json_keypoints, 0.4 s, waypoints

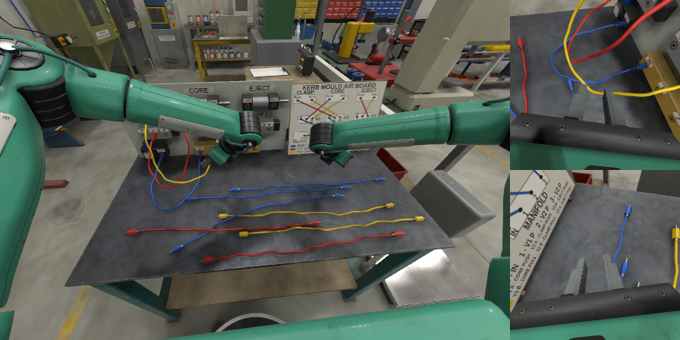R 620 -378 913, 30 -64 -71, -90 -44 1, 26. L 603 102 966, 30 64 -71, 90 -43 0, 26. Base. Head -6 44. Camera 138 -9 1363, 71 -7 -70, -10 -100 0
{"right": {"points": [583.2, -301.3, 998.5, 640.0, -367.6, 913.1, 599.0, -387.5, 913.4]}, "left": {"points": [566.0, 25.4, 1050.6, 623.1, 92.3, 965.9, 581.9, 111.8, 965.8]}, "base": [0.0, 0.0, 0.000], "head": [-0.099, 0.768]}

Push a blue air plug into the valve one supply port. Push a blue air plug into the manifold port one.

{"right": {"points": [598.4, -437.6, 963.3, 630.5, -518.9, 878.0, 585.3, -524.4, 878.4]}, "left": {"points": [596.0, -47.3, 977.4, 627.9, 34.5, 892.5, 582.5, 39.1, 892.2]}}
